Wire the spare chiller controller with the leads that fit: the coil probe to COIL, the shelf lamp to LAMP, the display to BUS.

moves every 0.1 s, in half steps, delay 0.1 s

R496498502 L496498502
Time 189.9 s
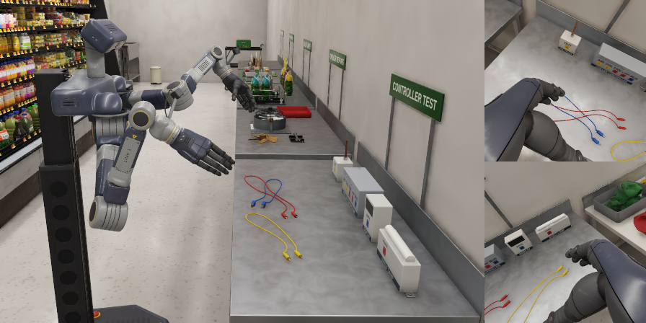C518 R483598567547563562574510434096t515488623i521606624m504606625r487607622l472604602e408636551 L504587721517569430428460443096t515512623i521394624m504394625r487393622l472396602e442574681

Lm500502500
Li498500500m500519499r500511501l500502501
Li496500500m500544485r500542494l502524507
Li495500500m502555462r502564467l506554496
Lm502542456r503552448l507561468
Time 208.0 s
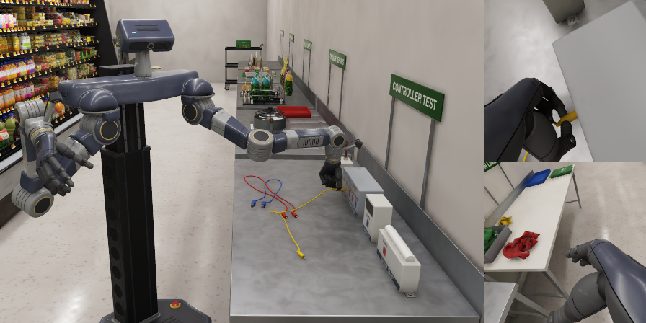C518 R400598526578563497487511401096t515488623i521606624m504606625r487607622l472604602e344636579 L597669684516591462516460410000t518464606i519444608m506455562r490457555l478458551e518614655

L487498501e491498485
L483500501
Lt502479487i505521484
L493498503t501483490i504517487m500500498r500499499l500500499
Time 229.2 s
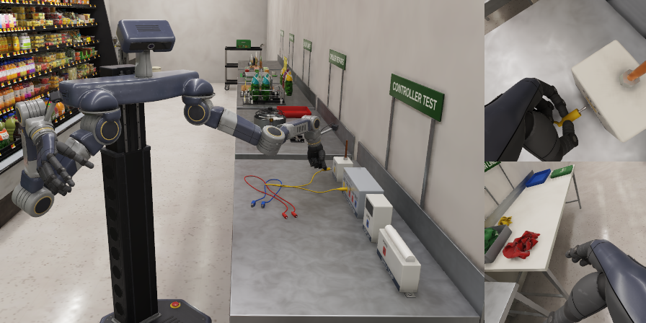C518 R400598526578563497487511401096t515488623i521606624m504606625r487607622l472604602e344636579 L595669747523586455487457411000t521465606i520444608m506455562r490456556l478458551e529617685

L502500501499506494500t500488494
L509500501499504497500
L512500500
L512498500
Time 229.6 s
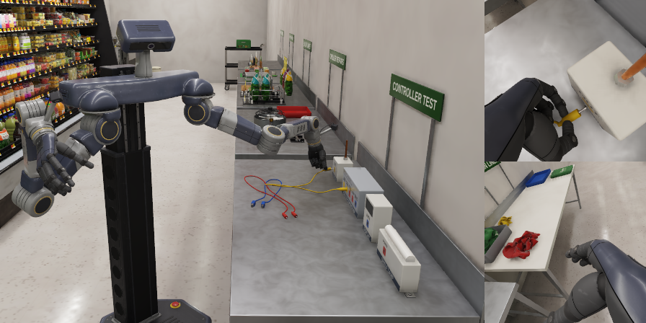C518 R400598526578563497487511401096t515488623i521606624m504606625r487607622l472604602e344636579 L596669747524585454482457412000t520465606i520444608m506455562r490456556l478458551e529617686

L506498502
Lt502486492i502514490m500500501
Lt503483490i502516488
Lt503481488i503518486
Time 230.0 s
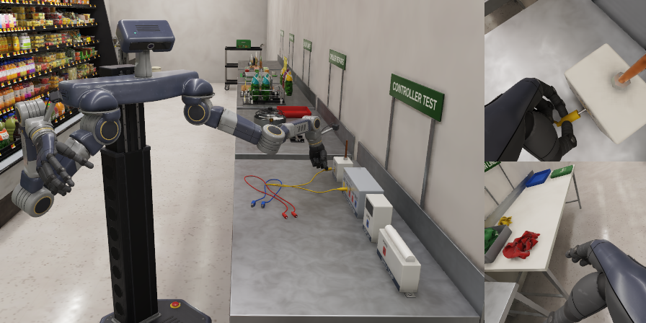C518 R400598526578563497487511401096t515488623i521606624m504606625r487607622l472604602e344636579 L597669747524585454482457411000t519464606i519444608m506455562r490456556l478458551e529617687

Lt504479487i505520485
Lt504475483i506523481
L493498500
L481498500
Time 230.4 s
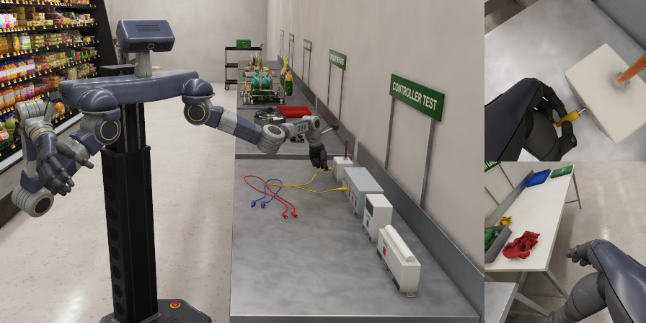C518 R400598526578563497487511401096t515488623i521606624m504606625r487607622l472604602e344636579 L597669747524585454482457411000t519464606i519444608m506455563r490456556l478458551e529617687

L481500500t502477485i505522483
Lt501481488i504518486m500499499r500500499
Lt500486492i503515490m500499498r500499498l500499499
Lt500489494i502512492r500500499
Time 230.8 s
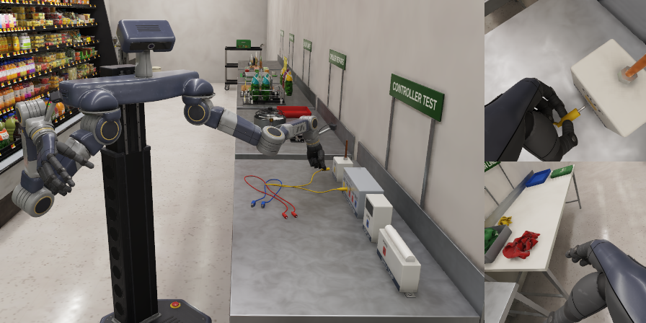C518 R400598526578563497487511401096t515488623i521606624m504606625r487607622l472604602e344636579 L594669747524585454482457411000t520464606i519444608m506454562r490456555l478458551e529618685

hold
Lm500501501l500500501
hold
hold
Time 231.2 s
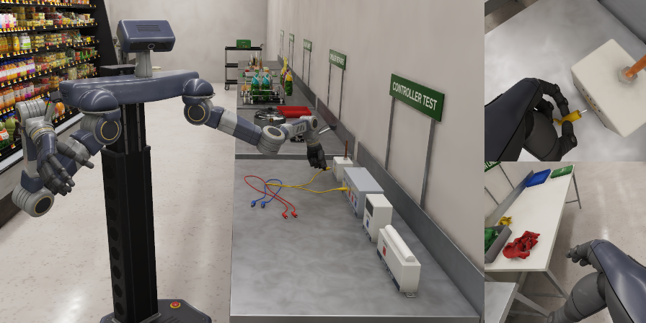C518 R400598526578563497487511401096t515488623i521606624m504606625r487607622l472604602e344636579 L594669747524585454482457411000t519464606i522444608m506455562r490456555l478457550e529617685

hold
hold
hold
L500500500501498503500
L502500501500496507500i499513491r500500501l501501500
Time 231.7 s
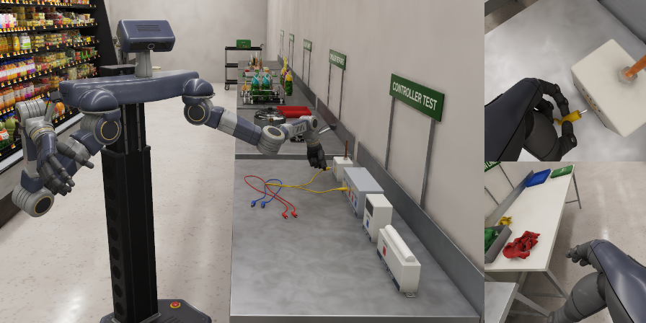C518 R400598526578563497487511401096t515488623i521606624m504606625r487607622l472604602e344636579 L594669747524586454483457411000t519464606i523444608m506455562r490456555l477457551e529617685

L501498503502494508500
L499498502502494508500
L500498500502494508500t502489494i502512492
L502498501502494508500
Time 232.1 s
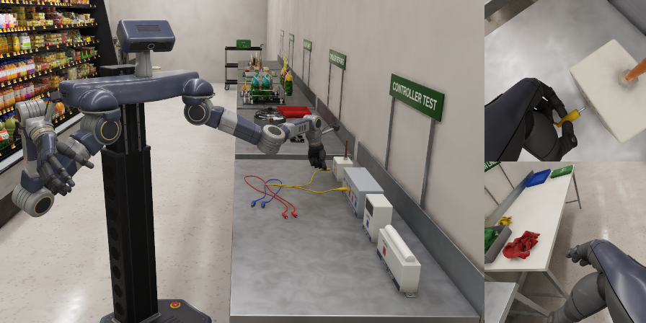C518 R400598526578563497487511401096t515488623i521606624m504606625r487607622l472604602e344636579 L595669747520587456489457410000t520465606i519444608m506455562r490456556l478458551e529617686

L504498500500496507500
L510498499
L512498500
L511500502
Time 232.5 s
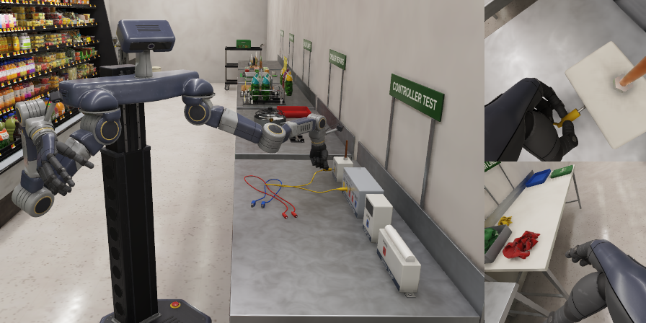C518 R400598526578563497487511401096t515488623i521606624m504606625r487607622l472604602e344636579 L597669747517588457493457410000t521465606i519444608m506455562r490456556l478458551e530615689

L506500502
Lt501486493i503514491
Lt501483491i504516489
L502500501t501481489i504518487
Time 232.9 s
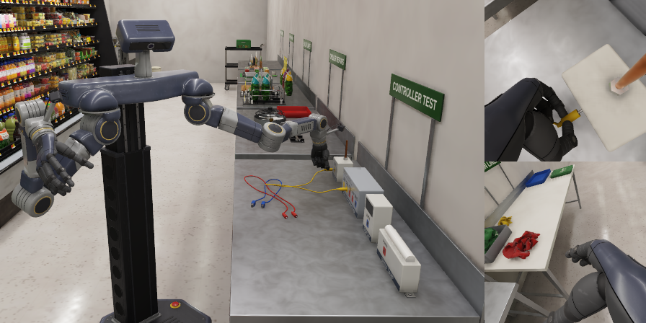C518 R400598526578563497487511401096t515488623i521606624m504606625r487607622l472604602e344636579 L597669747517588457493457410000t520465606i519444608m506455562r490456556l478458551e530615690

Lt502477485i505521483
L506500499t503475483i506523481
L510498499
L513498499t503476484
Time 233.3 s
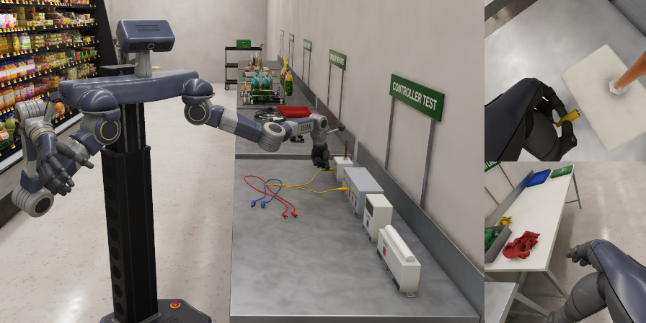C518 R400598526578563497487511401096t515488623i521606624m504606625r487607622l472604602e344636579 L598669747517588457493457410000t519464606i519444608m506455562r490456556l478458551e530615690

L513500499
L515498498
L517496496
L519496496
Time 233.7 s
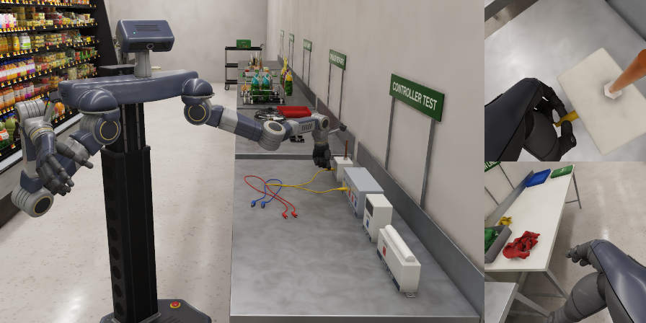C518 R400598526578563497487511401096t515488623i521606624m504606625r487607622l472604602e344636579 L599669747517589457494457410000t518464606i519444608m506455562r490456556l478458551e531614692

L522498495
hold
Lt503476483
hold
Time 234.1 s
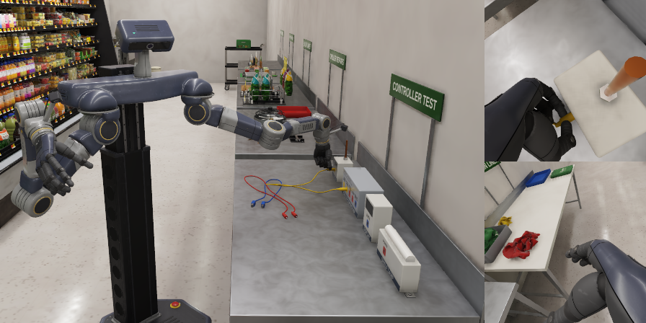C518 R399598526578563497487511401096t515488623i521606624m504606625r487607622l472604602e344636579 L600669747517589457494457410000t518464606i518444608m506455562r490456556l478458551e531614693

hold
L509498496
L506498499t502481488i504519487
L503500499500500500500t501493496i502507496
L500500500t500501500i500499500
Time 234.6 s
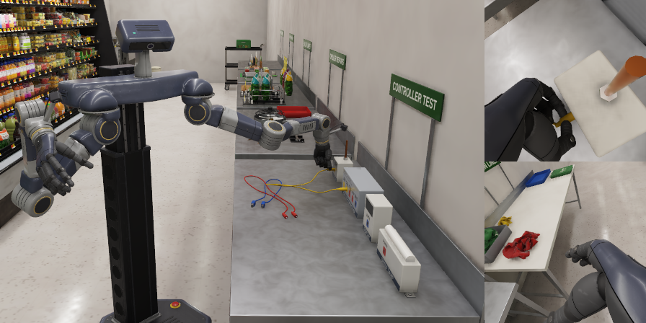C518 R400598526578563497487511401096t515488623i521606624m504606625r487607622l472604602e344636579 L600669747518589457494457410000t518464606i519444608m506455562r490456556l478458551e531614692

Lt500502500i500498500
Lt500503500i499497500
L500502500t500505501i499497499
Lt500507501i499493499m500501505r500502503l500501504
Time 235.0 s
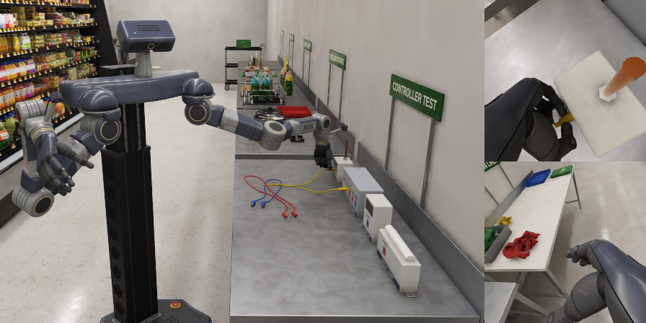C518 R400598526578563497487511401096t515488623i521606624m504606625r487607622l472604602e344636579 L601669747517589457494457410004t518466606i518441608m506455562r490456556l478458551e531614692

Lt499505500m500502507r500501503l500501503
Lt500501500i500497500m500502508r500501505l501502506
Lm500500506r500501503l500500503
Lt500499500m500499505r500503504l500500503
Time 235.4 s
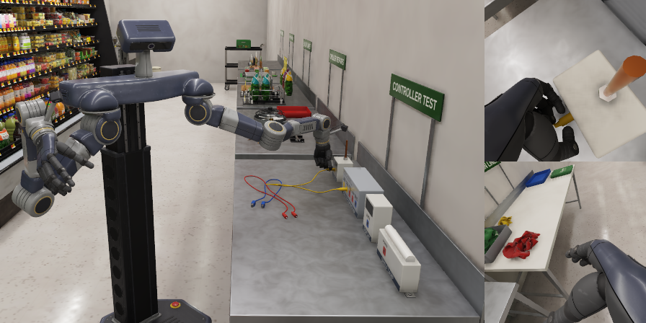C518 R400598526578563497487511401096t515488623i521606624m504606625r487607622l472604602e344636579 L601669747517589457494457410010t518472607i518435608m506457570r490458560l478460555e531614692

L497498501r500502504l500500502
Lr500501504
L497498501r500500502
Lm500500501r500500502l501500501
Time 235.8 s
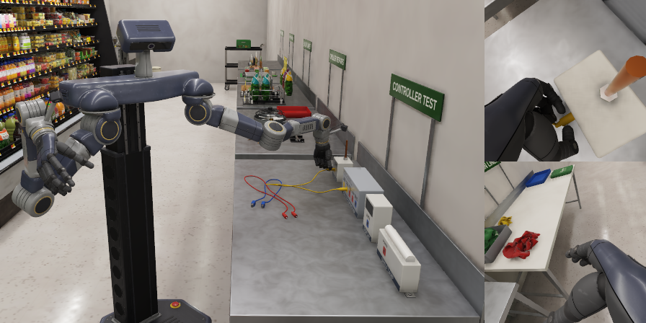C518 R400598526578563497487511401096t515488623i521606624m504606625r487607622l472604602e344636579 L600669747517589457494457410010t518471607i518435608m506456574r490460565l478460558e531614692

hold
hold
L494476510l500501501
L485452519500502500500e507476500
L464442522504506498500e505480482
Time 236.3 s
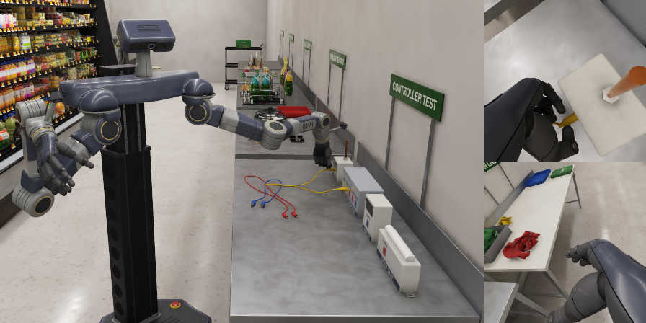C518 R400598526578563497487511401096t515488623i521606624m504606625r487607622l472604602e344636579 L600665748517589457494457410010t518471607i518435608m506456574r490460566l479461559e531613692

L439444518508512498500
L414458509514518497500
L395472502517522496500
L388472497521530492500
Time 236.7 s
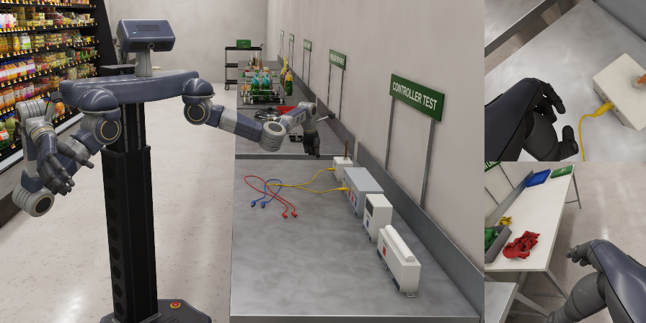C518 R400598526578563496487510401096t515488623i521606624m504606625r487607622l472604602e344636579 L584655751515591463483465408010t518471607i518435608m506456574r490460566l479461560e530613684

L391468499525536490500
L407468500525536490500e472532458
L427472499522532488500
L450480501515524491500
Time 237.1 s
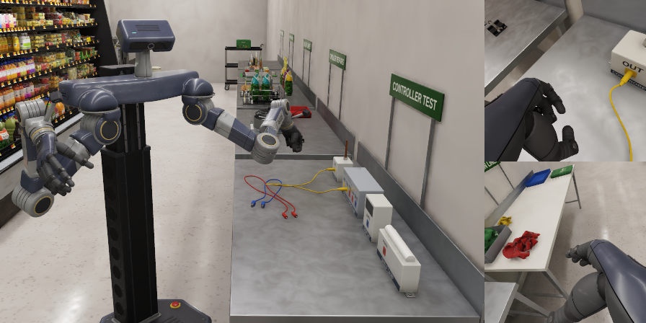C518 R400598526578563497487511401096t515488623i521606624m504606625r487607622l472604602e344636579 L563648751515596476458485411010t518471607i518435608m506456574r490460566l479461560e524621672

L468488501510518495500
L483494501505510496500
hold
hold
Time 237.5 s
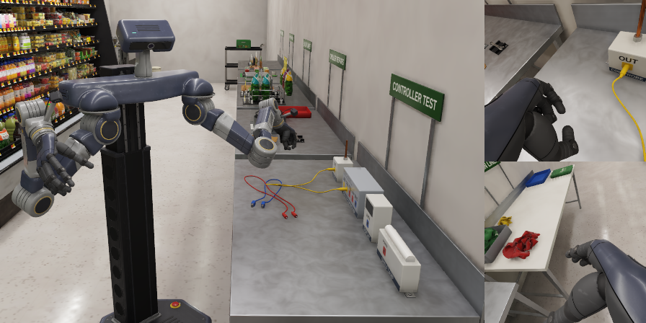C518 R400598526578563497487511401096t515488623i521606624m504606625r487607622l472604602e344636579 L557646751517597481447493415010t518471607i518435608m506456574r490460566l479461560e521625670

hold
hold
hold
L501500503
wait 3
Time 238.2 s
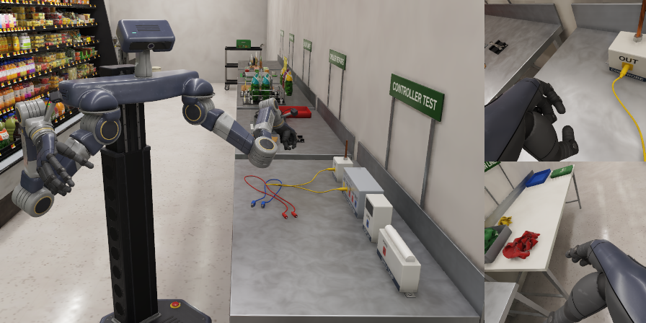C518 R400598526578563497487511401096t515488623i521606624m504606625r487607622l472604602e344636579 L557646751517597481447493415010t518471607i518435608m506456574r490460566l479461560e521625670

B504496503
B512489508
B522482514
B530475519
